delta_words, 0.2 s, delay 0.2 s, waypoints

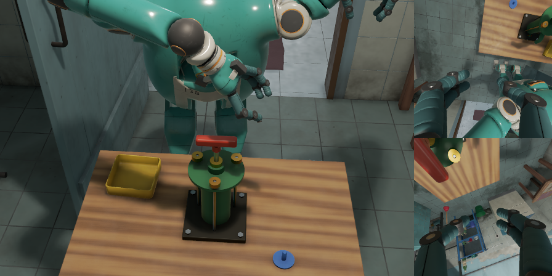R 110 697 875, 66 75 5, 24 -28 93, 47, tips 0 -33 145, 12 32 146, -12 32 146. L 354 570 1045, 0 100 0, -100 0 -3, 48, tips 0 34 146, 12 -32 147, -12 -32 147. Base. Camera 1049, 0 67 74, 100 1 0

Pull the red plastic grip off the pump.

R left 31 down 12 near 1 tipnear 5 ccw 10 tipleft 17 open 1t500499500i500501500m500501500 L right 0 open 1t500500500i500500500m500500500 B500500500
